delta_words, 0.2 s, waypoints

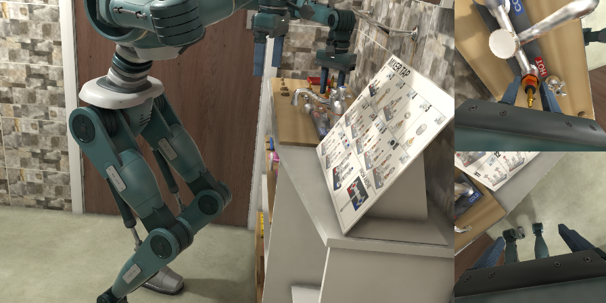R 111 235 1096, 0 100 0, -42 0 -91, 110. L 338 361 1387, 0 100 0, -77 0 64, 40. Base. Camera 1204, 3 38 92, 100 -7 0

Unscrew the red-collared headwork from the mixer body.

R right 0 L up 1 cw 26 close 24
